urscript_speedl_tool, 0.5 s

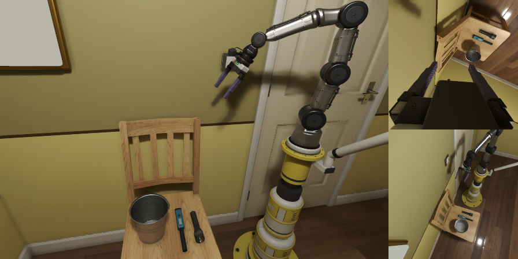R 128 222 863, -52 85 8, 35 30 -89, 80. Camera 1320, 1 44 90, 100 -3 0

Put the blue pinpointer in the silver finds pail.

speedl(in_tool([-0.033, 0.091, 0.192, 0.00, -0.31, -0.46]), a=5)
rq_move(29)
